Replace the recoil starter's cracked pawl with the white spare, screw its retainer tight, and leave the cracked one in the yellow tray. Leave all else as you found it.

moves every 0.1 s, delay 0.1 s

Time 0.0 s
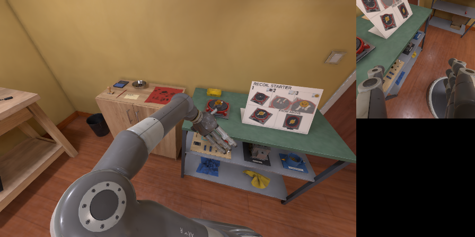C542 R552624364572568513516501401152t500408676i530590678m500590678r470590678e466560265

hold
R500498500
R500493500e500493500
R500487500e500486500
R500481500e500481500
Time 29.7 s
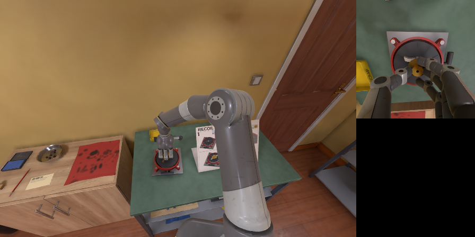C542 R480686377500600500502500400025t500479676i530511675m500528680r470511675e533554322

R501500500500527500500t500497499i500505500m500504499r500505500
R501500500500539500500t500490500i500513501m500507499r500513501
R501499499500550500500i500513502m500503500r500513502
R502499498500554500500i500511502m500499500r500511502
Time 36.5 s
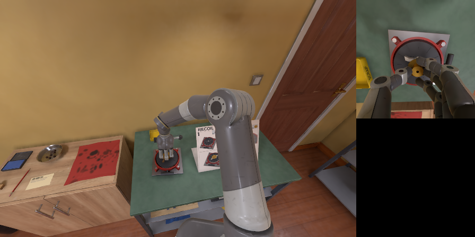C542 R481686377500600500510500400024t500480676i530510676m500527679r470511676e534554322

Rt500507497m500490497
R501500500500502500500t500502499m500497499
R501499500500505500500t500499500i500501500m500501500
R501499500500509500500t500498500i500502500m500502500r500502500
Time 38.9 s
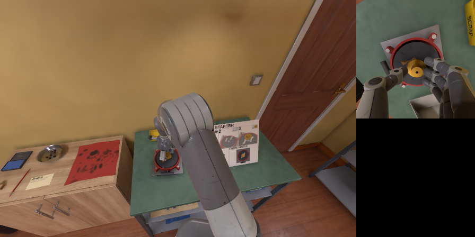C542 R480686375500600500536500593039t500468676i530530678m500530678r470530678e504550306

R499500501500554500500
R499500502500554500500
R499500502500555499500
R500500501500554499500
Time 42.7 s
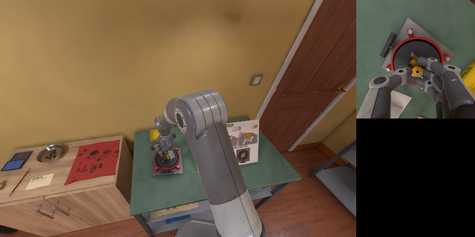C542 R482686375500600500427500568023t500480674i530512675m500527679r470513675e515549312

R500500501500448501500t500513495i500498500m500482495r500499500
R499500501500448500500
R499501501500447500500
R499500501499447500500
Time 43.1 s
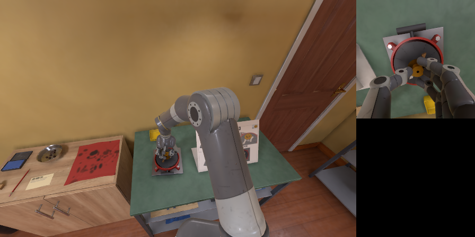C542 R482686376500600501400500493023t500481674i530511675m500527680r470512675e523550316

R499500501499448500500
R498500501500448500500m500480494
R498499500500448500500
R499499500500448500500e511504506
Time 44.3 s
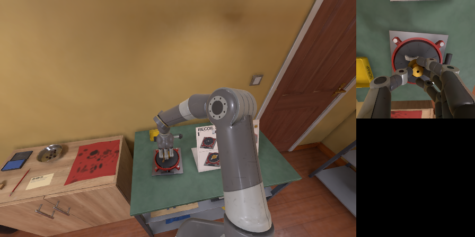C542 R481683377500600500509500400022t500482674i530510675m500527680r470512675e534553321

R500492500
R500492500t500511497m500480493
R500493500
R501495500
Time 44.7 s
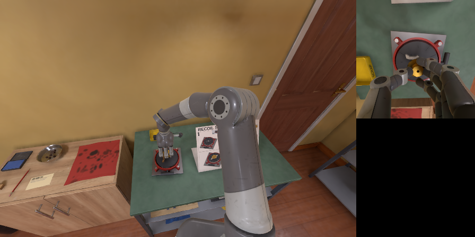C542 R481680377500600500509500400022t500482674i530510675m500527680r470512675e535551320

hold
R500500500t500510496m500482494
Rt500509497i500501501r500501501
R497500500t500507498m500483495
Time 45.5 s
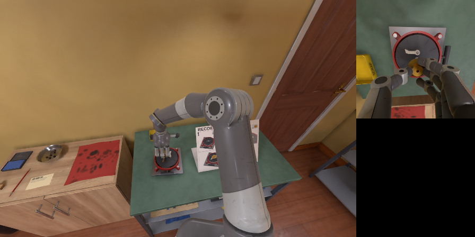C542 R474681377500600500502500400022t500481676i530512676m500526680r470513676e530553321

R443509496500524500500t500506498i500502500r500502500
R443512496501526500500i500501500m500485495
R452519497501524500500t500508497r500500501
R463526498501521501500t500509497i500499500m500484495r500499500
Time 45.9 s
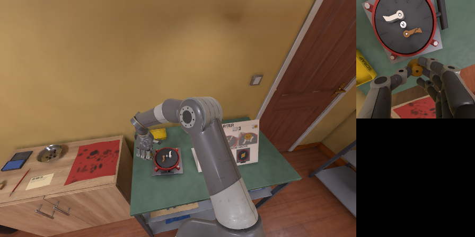C542 R449686375501600500466500406023t500480676i530513676m500526680r470514676e512562324

R479528499500515501500
R490526500500509501500
R497521501501505501500
R500514499
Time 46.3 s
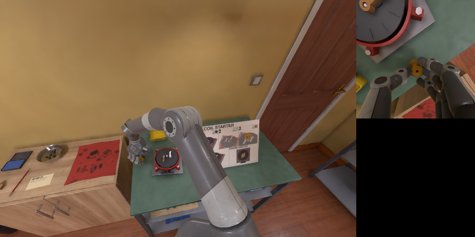C542 R438698375500600499444500417022t500480676i530513676m500526680r470514676e502572326

R500509499
R501506500
R501503500
R501501500
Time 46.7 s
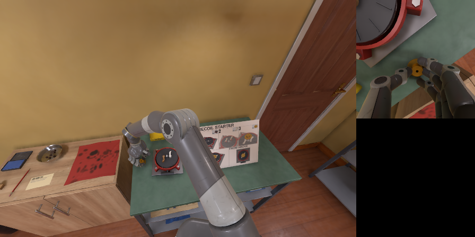C542 R437703375500600500443500418022t500480676i530512676m500526680r470514676e501575327

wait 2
Rt500504499m500492498
Rt500499500m500499500
Rt500498500i500502500m500501500r500502500
Rt500497500i500503500m500503500r500503500
Rt500496500i500505500m500504500r500505500
Rt500492500i500511501m500507499r500510501
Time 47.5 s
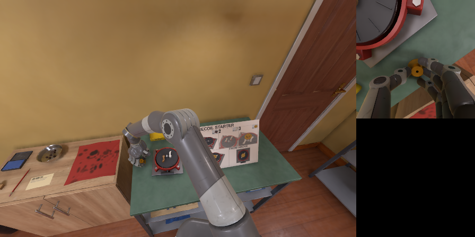C542 R437703375500600500443500418027t500477676i530514676m500528680r470515676e501575327

Rt500489499i500516501m500512498r500515501
Ri500514501r500513501
Rt500494500i500509501m500503499
Rm500496500
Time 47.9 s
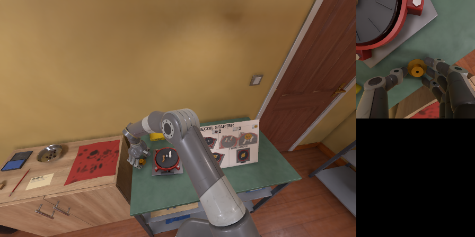C542 R437703375500600500443500418048t500467675i530530678m500538678r470531678e501575327

R500498500m500494500r500502500
R500495500i500501500
R500491500
R500488500
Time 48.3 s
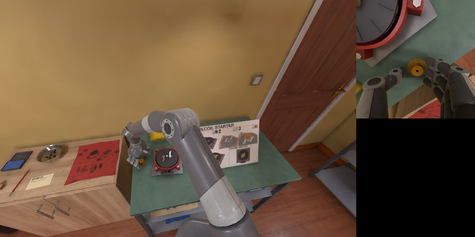C542 R437702375500600500443500418044t500466676i530532678m500533678r470532678e501574327

R500484500
R500479500
R500483500
R500492500
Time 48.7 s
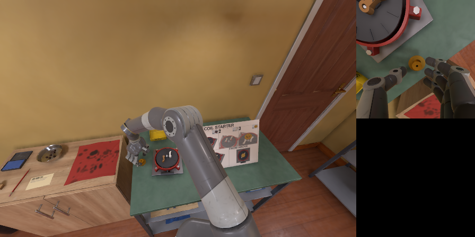C542 R437694375500600500443500418044t500466676i530532678m500533678r470532678e503570325

hold
hold
hold
Rt500497501i500505501m500503501r500505502
Rt500483505i500521503m500516504r500524504
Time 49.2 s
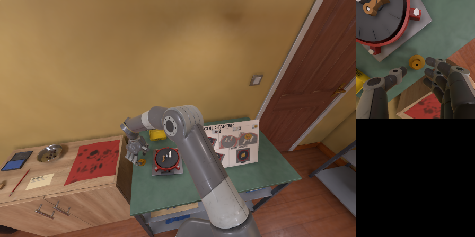C542 R437693375500600500443500418044t500466676i530532678m500533678r470532678e503569324

Rt500461505i500553501m500537504r500556500
Rt500450500i500580482m500544501r500571487
Rt500459496i500568477m500541496r500561480
Rt500476495m500525495
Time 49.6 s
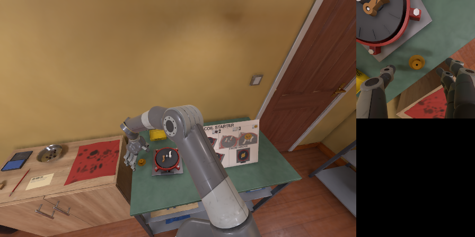C542 R437693375500600500443500418122t500427681i530597675m500572682r470594676e503570324

Rt500488497i500516488r500517489
Rt500492498i500506495r500511492
Rt500495498
R501498500t500506499m500491500
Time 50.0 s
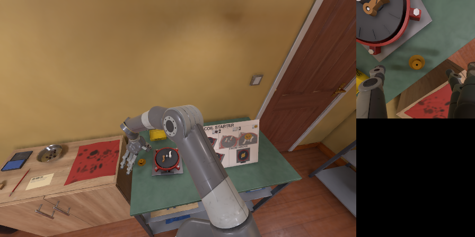C542 R437693375500600500443500418152t500408677i530625657m500590678r470623658e503570324

R501494500500501500500t500511499m500488500
R501491499501503501500t500510499m500488500r500501499
R502489499502503501500t500509499m500489500
R504487500503503502500t500508500m500489500
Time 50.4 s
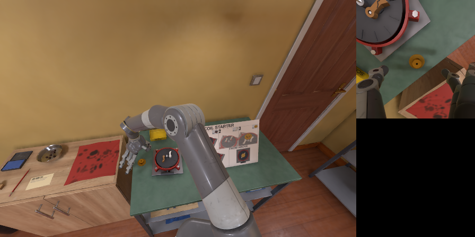C542 R438691375499600501441500419134t500419676i530625657m500577678r470624657e503568323

R506486499503505503500t500507500m500489500
R508485498504506505500t500507500m500489500
R509485498506506506500t500507500m500489500
R510487498506506506500t500508500m500488500
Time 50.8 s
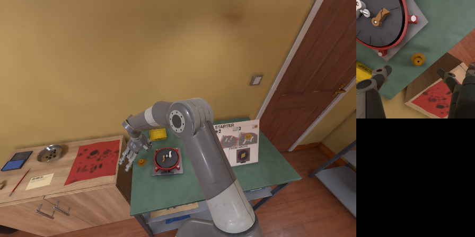C542 R441683374492599509434502425110t500428676i530625657m500562678r470625657e509557318

R512488498506507506500t500508500m500488500
R514489498506507506500t500509499m500488499
R515489497505508506500t500509500m500488494
R517490497504509505500t500509499m500488488
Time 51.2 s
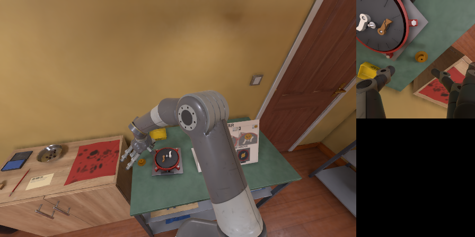C542 R445679374485597518427502432089t500436676i530625657m500549678r470625657e514550313

R520491497503511505500t500510500m500487484
R522492497501512504500t500510500m500489488
R523493497499512503500t500510499m500490494
R524496497498512502500t500512492m500491498
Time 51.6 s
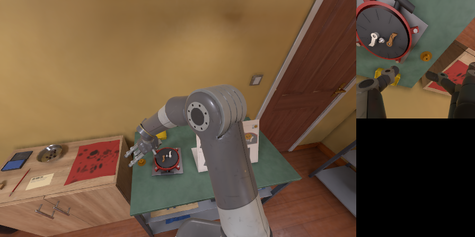C542 R454675373482595524416498446062t500447676i530625657m500532661r470625657e518543306

R524499497497512501500t500512487m500494499
R523501498496512500500t500512483m500494499
R520503498494511499500t500511488m500494500
R517504499493510499500t500509494
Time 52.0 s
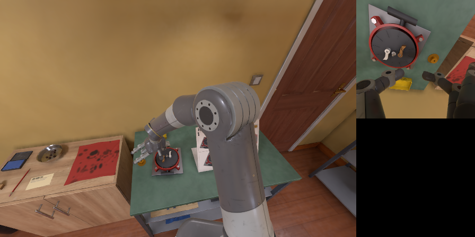C542 R465675371485596523407494463038t500463662i530625657m500524660r470625657e522540303

R515505499492509498500t500507498m500497500
R513506499491508497500t500505501
R511508500491507497500t500505501
R510509500492507497500t500502500m500498499
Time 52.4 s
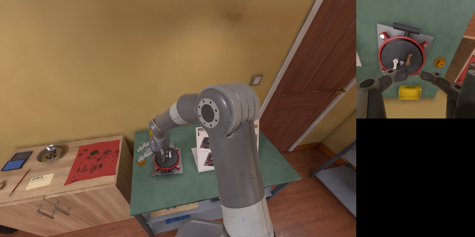C542 R472678371491599510403494478026t500471658i530625657m500521660r470625657e524542307

R509510500492506497500t500504498i500498502m500494497r500496503
R507511499493505498500t500501500i500499500m500499500r500499500
R505511500495505498500t500504499i500498502m500496498r500497502
R503510500497504499500t500503501i500501499m500503502r500503498
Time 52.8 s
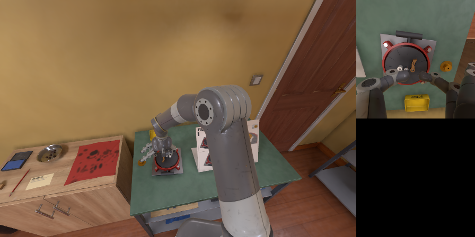C542 R475682370495600501401495486020t500474657i530622659m500517659r470622659e524546311

R501509500499503499500i500504496m500503501
R501506500i500503497
R500503500t500501500i500503497
R500501500500500500500i500504496
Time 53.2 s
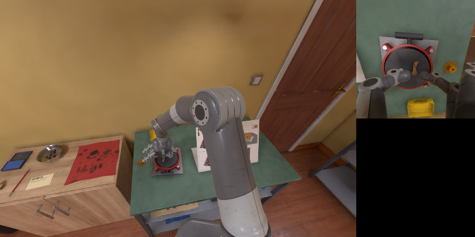C542 R476685370496600500401496490020t500477658i530622660m500520660r470625657e523548314

hold
hold
R500509499500501500500
R500519499500503500500e492508507
R500521500e492509508
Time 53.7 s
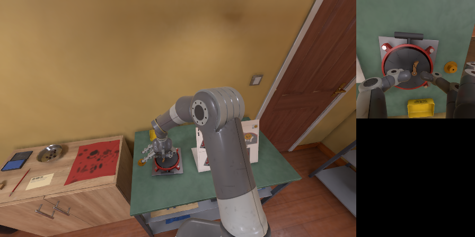C542 R476687370496600500400496491020t500477658i530622660m500520660r470625657e522549315

R500516501e496508507
R501511500e497506505
R500508500
R500505500
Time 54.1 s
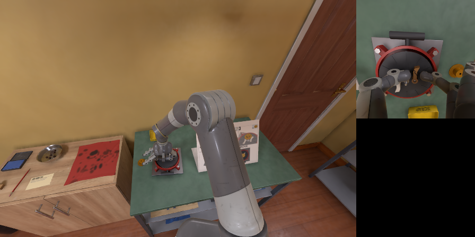C542 R476695370496600500400496493020t500477658i530622660m500520660r470625657e519553318

hold
hold
Rt500504500i500503497m500496500
Rt500505500m500495500
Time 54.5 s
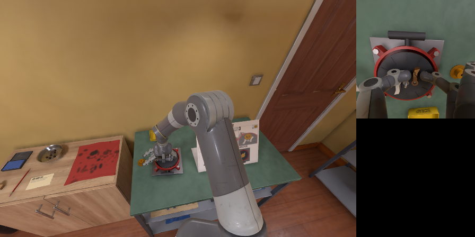C542 R476696370496600500400496493018t500478657i530622660m500520660r470625657e519553318

hold
Rt500504500m500495500
Rm500495500
Rt500503500m500495500
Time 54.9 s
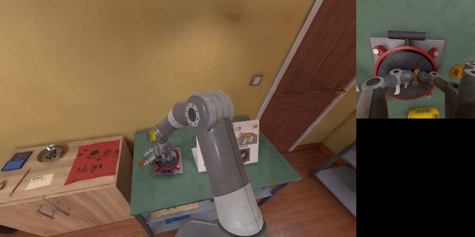C542 R476696370496600500400496493009t500482658i530621661m500515660r470625657e519553318

Rt500500499m500498499
Rt500502498i500502499m500496497r500497502
Ri500499501r500495504
R500498500t500504498i500497502m500494497r500494505
R500495500i500495504m500493497r500492506
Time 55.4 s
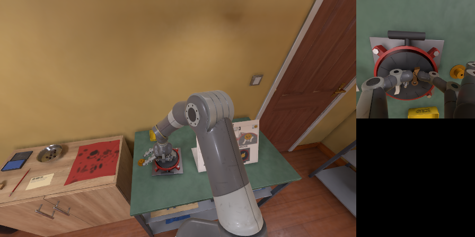C542 R476696370496600500400496493008t500482657i530621660m500514660r470621660e519553318

R500492500i500494504r500492506
R500490499t500505498i500492506m500492496r500492506
R500490499t500505498i500492506m500493497r500492505
R500489500i500492505r500492505
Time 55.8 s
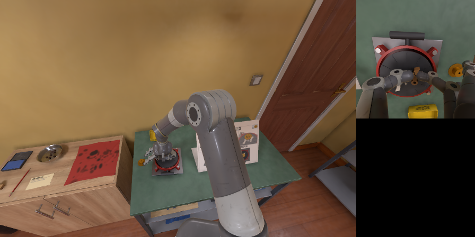C542 R476693370496600500400496493005t500483657i530614665m500511659r470613666e520552317

R500487500t500506497i500493504m500492496r500492505
R501487500i500494503m500491496r500492505
R500492500i500493504r500492505
R500498500t500505498i500492504r500493503
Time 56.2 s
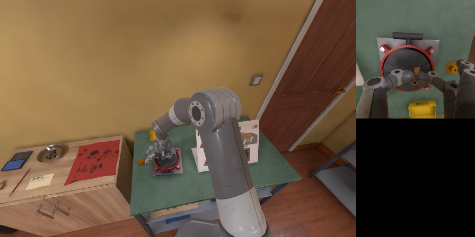C542 R476688370496600500400496493004t500484657i530605671m500511659r470604672e521549314

hold
Ri500495502r500497501
R499500503i500496502r500498501
R494501517503497502500
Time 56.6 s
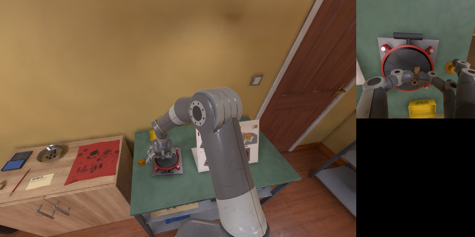C542 R476687370496600500400496493004t500484657i530597675m500511660r470596675e521549314

R488501534508493503500
R485501546514490504500
R482500553518487505500
R481498556517485503500
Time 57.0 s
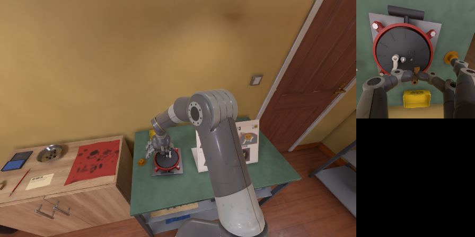C542 R471688384492599511402494483004t500484657i530595677m500511660r470595676e520552318

R481497558514484500500
R480499559510482498500
R480500558506482498500
R485503547500485499500
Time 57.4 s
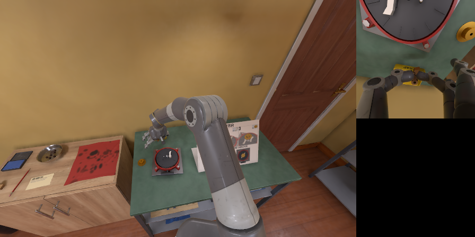C542 R462687410486595527409499458004t500484657i530594677m500511660r470595676e518563326

R490504533496487501500
R492504528494488503500
R494507523493490504500
R496513518494491504500
